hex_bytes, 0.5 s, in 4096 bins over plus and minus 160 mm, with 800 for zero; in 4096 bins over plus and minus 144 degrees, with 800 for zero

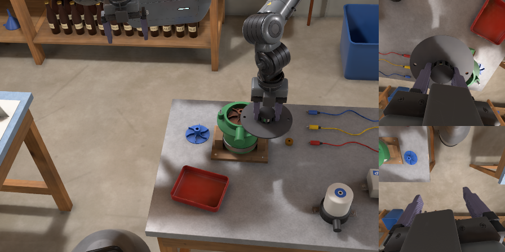R -231 815 1095, 0 100 0, -100 0 -7, 94. L 161 964 896, -1 100 1, -99 -1 12, 47. Base. Camera 1973, -5 74 67, 100 6 0

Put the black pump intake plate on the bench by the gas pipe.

800800800800800800000AF541CB0F80380380099F800800800
